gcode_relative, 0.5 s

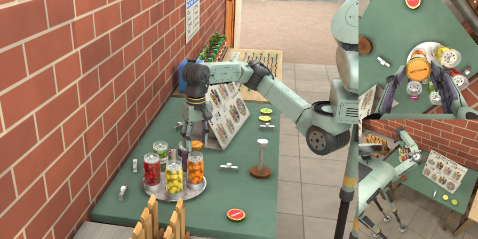R 666 107 181, 0 0 -100, 74 67 0, 57. Base. Camera 423 1407 848, 21 -89 -40, -98 -22 -1

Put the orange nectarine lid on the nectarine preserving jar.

G91 G1 X-1.1 Y2.4 Z-4.2 A-4.3 B-3.8 C0.1 S48.4
